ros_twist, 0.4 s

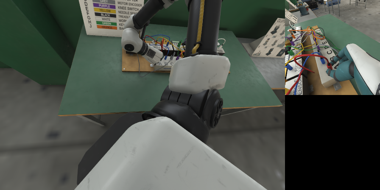R 284 -501 103, 4 -71 -70, -100 -8 2, 2, tips 15 35 125, 15 60 126, 7 45 63, -10 43 56, -22 42 52. Base. Head -50 60. Camera 108 -56 524, 18 -38 -91, -76 -64 12

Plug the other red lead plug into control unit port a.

twist: {linear: {x: 0.005, y: -0.033, z: -0.015}, angular: {x: 0.00, y: 0.04, z: 0.00}}
gripper: {position: 0.000}
thumb: {thumb_x: 0.000, thumb_y: 0.000, thumb_z: 0.000}
index: {index_x: 0.000, index_y: 0.000, index_z: 0.000}
middle: {middle_x: 0.000, middle_y: 0.000, middle_z: 0.000}
ring: {ring_x: 0.000, ring_y: 0.000, ring_z: 0.000}
little: {little_x: 0.000, little_y: 0.000, little_z: 0.000}
cmd_vel: {linear: {x: 0.000, y: 0.000}, angular: {z: 0.000}}
head: {pan: 0.00, tilt: 0.00}
